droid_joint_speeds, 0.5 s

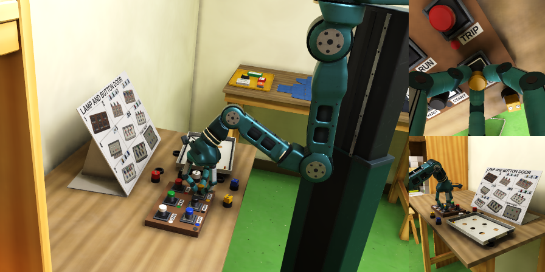R joints 46 -12 131 15 -82 158, 292 -177 52, -1 -1 -100, -93 36 0, 16, tips 0 -16 152, 15 8 152, -14 8 152. Torso joints 744. Base. Camera 887 677 696, -52 -75 -42, -84 53 9

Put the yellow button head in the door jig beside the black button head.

[0.00, -0.01, -0.02, 0.00, 0.03, -0.01, 0.87, 0.000, -0.033, 0.014, 0.035, 0.029, 0.021, -0.035, 0.025, 0.021, 0.000, 0.000, 0.000, 0.000]
